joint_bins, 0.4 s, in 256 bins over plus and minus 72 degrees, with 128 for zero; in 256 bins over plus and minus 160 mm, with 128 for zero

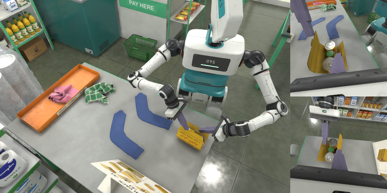R joints 63 37 -52 107 -99 83 -11, 486 -60 178, 18 51 -84, 95 -33 0, 0. L joints 53 34 -54 93 -80 81 -63, 428 32 98, -23 -67 -70, -94 33 0, 0. Torso joints 352. Base. Camera 1120 -69 1172, -61 -21 -76, -29 96 -4

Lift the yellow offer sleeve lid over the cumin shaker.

128 128 128 128 128 128 128 1 123 130 138 96 147 139 94 72 128 128 128 128
